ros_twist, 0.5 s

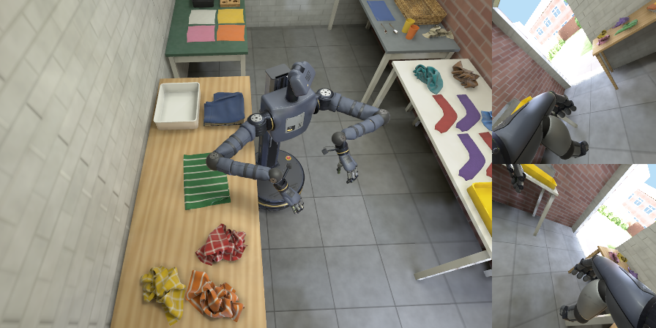R 522 -243 153, 7 4 -100, 89 45 8, 62, tips 15 8 124, 21 85 125, 4 85 125, -13 86 121, -28 88 109. L 509 92 152, 20 0 -98, -98 -3 -20, 62, tips 16 -8 124, 21 -85 125, 4 -85 125, -12 -86 121, -27 -88 109. Base. Camera 917 -694 1423, -48 23 -85, 44 90 -1

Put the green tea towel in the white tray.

right_twist: {linear: {x: -0.001, y: -0.003, z: 0.000}, angular: {x: 0.00, y: 0.00, z: 0.00}}
right_gripper: {position: 0.062}
right_thumb: {thumb_x: 0.000, thumb_y: 0.000, thumb_z: 0.000}
right_index: {index_x: 0.000, index_y: 0.000, index_z: 0.000}
right_middle: {middle_x: 0.000, middle_y: 0.000, middle_z: 0.000}
right_ring: {ring_x: 0.000, ring_y: 0.000, ring_z: 0.000}
right_little: {little_x: 0.000, little_y: 0.000, little_z: 0.000}
left_twist: {linear: {x: 0.001, y: -0.002, z: 0.000}, angular: {x: 0.00, y: 0.00, z: 0.00}}
left_gripper: {position: 0.062}
left_thumb: {thumb_x: 0.000, thumb_y: 0.000, thumb_z: 0.000}
left_index: {index_x: 0.000, index_y: 0.000, index_z: 0.000}
left_middle: {middle_x: 0.000, middle_y: 0.000, middle_z: 0.000}
left_ring: {ring_x: 0.000, ring_y: 0.000, ring_z: 0.000}
left_little: {little_x: 0.000, little_y: 0.000, little_z: 0.000}
cmd_vel: {linear: {x: -0.020, y: 0.002}, angular: {z: -0.405}}
